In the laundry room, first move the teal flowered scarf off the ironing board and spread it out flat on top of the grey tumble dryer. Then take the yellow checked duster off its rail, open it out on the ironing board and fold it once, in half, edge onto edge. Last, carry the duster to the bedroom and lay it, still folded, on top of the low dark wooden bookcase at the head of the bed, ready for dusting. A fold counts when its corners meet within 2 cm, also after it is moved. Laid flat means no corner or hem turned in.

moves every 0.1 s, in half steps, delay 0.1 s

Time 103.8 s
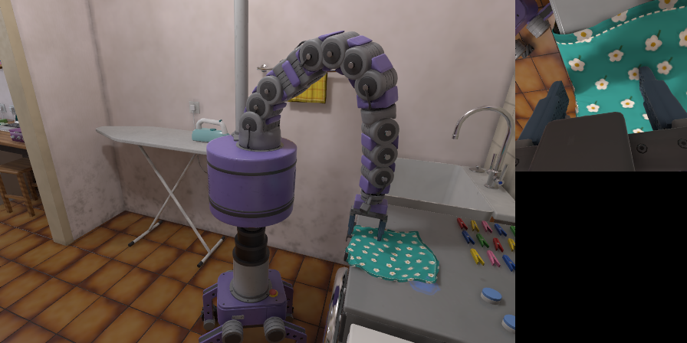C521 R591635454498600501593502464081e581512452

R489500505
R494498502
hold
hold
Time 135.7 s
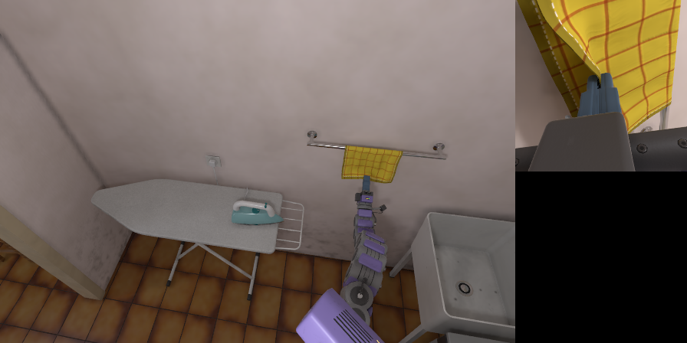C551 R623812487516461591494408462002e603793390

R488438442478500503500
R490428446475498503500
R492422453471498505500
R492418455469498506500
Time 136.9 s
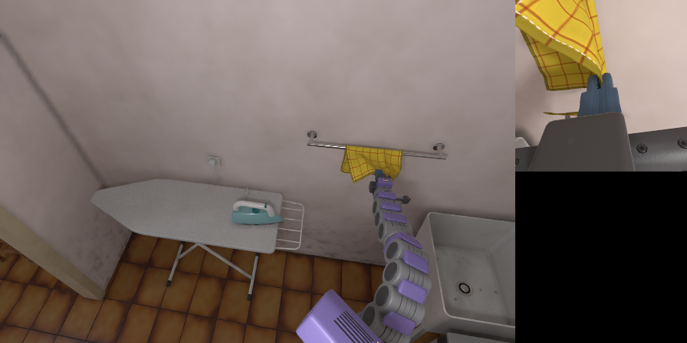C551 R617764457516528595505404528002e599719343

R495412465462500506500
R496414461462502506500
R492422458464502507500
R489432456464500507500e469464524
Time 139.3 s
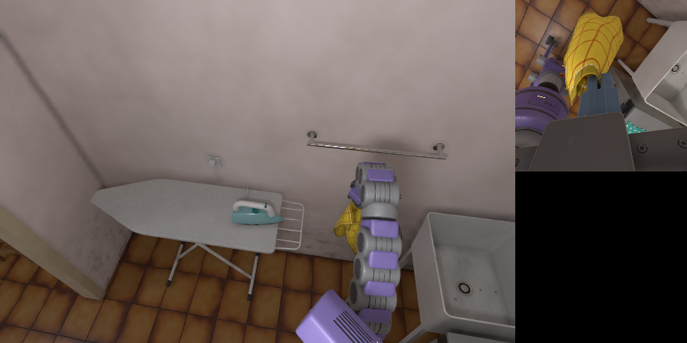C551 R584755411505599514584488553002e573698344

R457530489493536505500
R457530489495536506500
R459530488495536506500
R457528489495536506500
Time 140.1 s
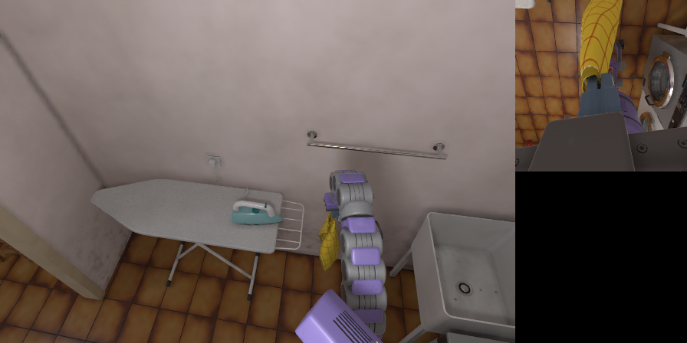C551 R564769407502600503600497503002e563701347

R471518492496524505500
R483508492499516504500
R494502495499508502500
hold
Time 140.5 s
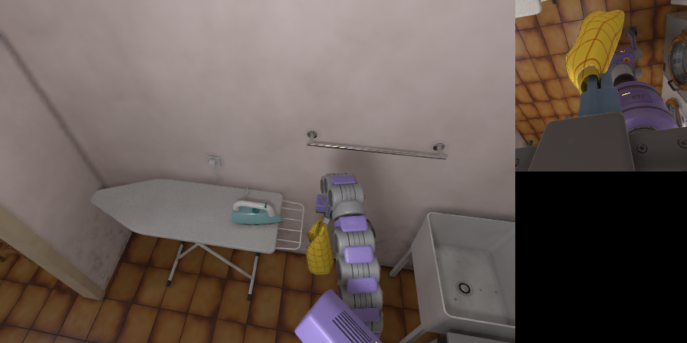C551 R558774406500600500599500485002e560703348

hold
R502498497502500501500
hold
hold
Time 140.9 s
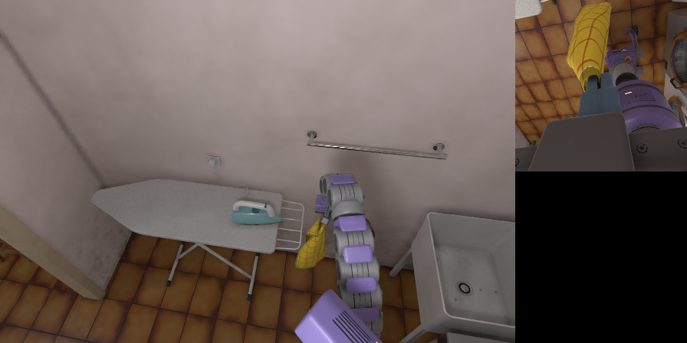C551 R557774406500600500599500484002e560703348

B500501500
B501505500
R502496497 B502510500
B503516500
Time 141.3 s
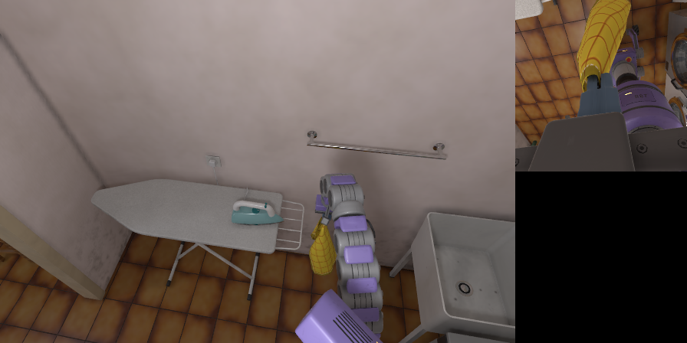C551 R557774406500600500599500484002e559703348

B504521500
B505527499
B506531499
B507536499
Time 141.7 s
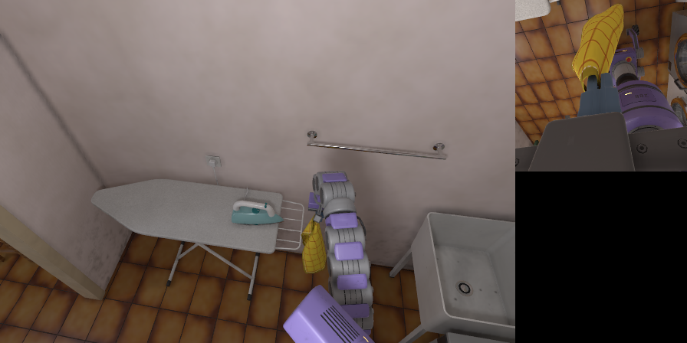C551 R550774409500600500599500484002e551703351

B508540499
B509544499
B509548499
B510552499
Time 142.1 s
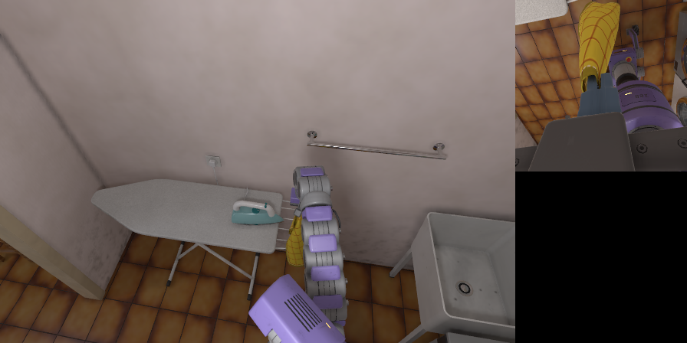C551 R533774415500600500599500483002e535703357

B511556499
B512560499
B512563499
B513565499
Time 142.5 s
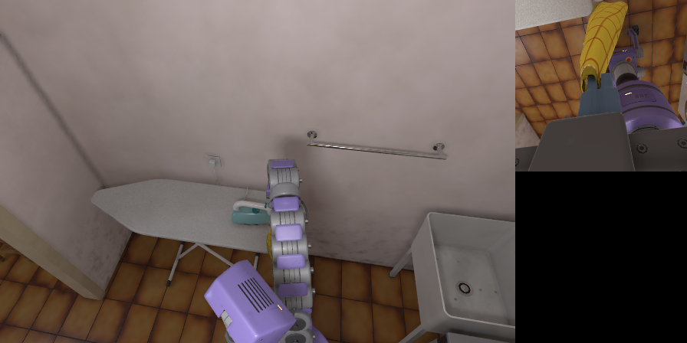C551 R511774424500600500599500483002e512703366

B513567499
B514569499
B514571499
B514572498
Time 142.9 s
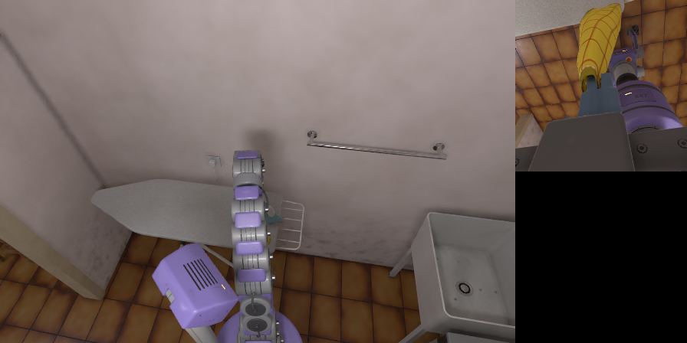C551 R483774434500600500598500483002e485703376

B514573498
B514574499
B514574499
B514573498
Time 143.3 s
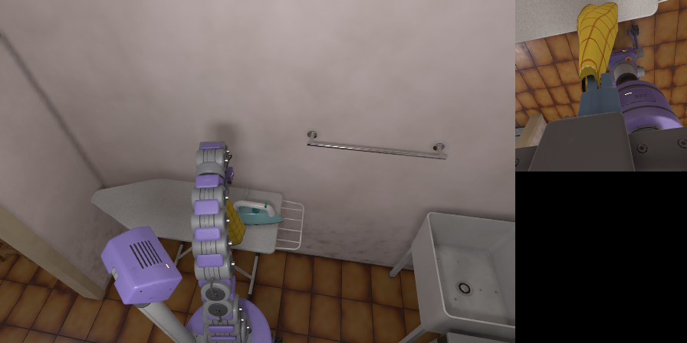C551 R454774445500600500598500482002e455703387

B514572498
B514571499
B514570499
B514568499
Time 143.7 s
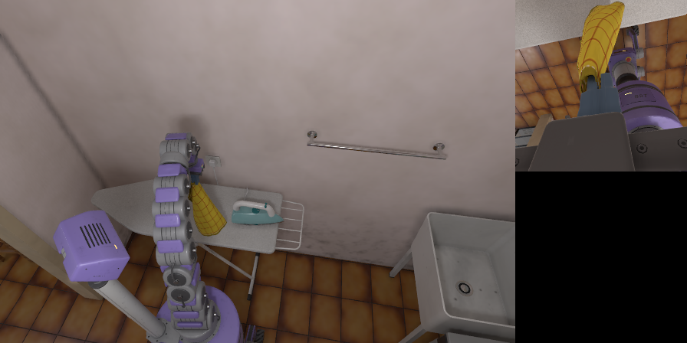C551 R424774457500600500598500482002e425703399

B513566499
B512563499
B512560499
B511556499
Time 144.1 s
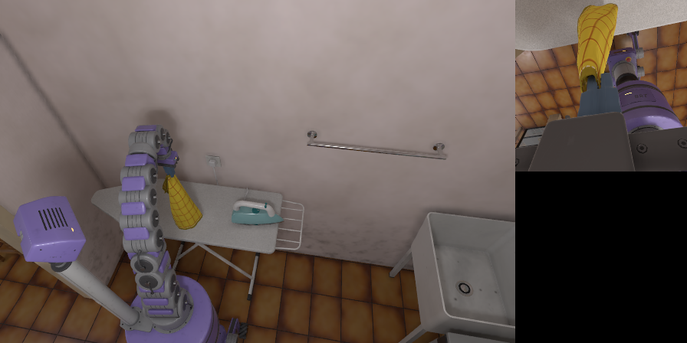C551 R397774468500600500598500481002e398703409

B510553499
B509549499
B509545499
B508541499
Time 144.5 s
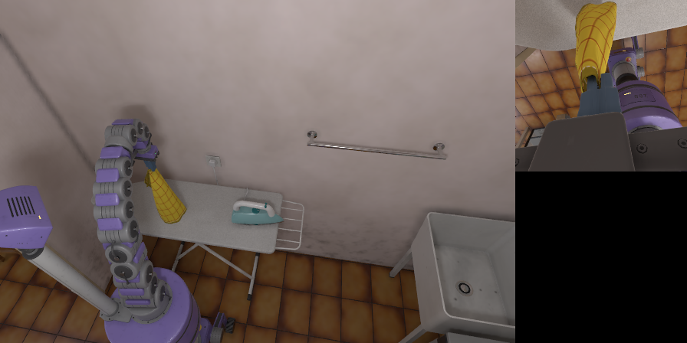C551 R375774476500600500598500481002e377703418

B507536499
B506531499
B505526500
B504522500
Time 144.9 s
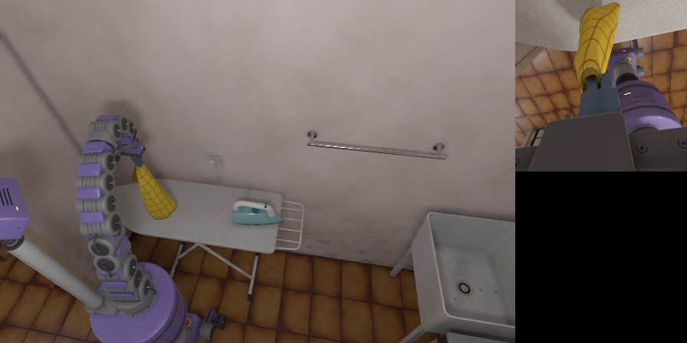C551 R359774483500600500598500481002e360703425

B504516500
B503511499
hold
hold
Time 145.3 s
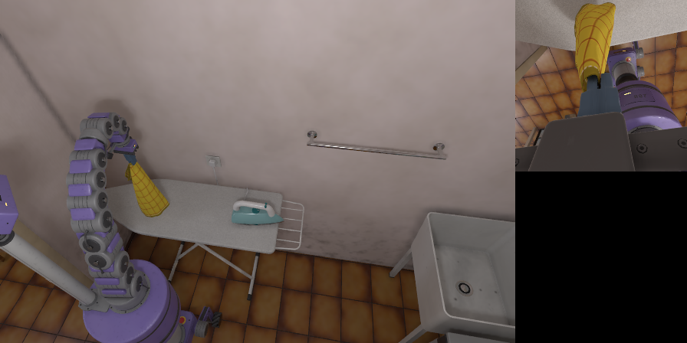C551 R353774485500600500598500481002e355703427

hold
hold
hold
hold
